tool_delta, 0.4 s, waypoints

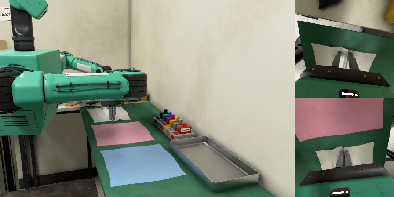R -175 414 1201, -1 100 1, -94 0 -33, 3. L -243 415 1385, 0 100 1, 94 0 33, 25. Base. Camera 428, 1 25 97, 100 -2 0

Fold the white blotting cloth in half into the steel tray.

R500500502500500500498 L500503503499500500494 B500500500
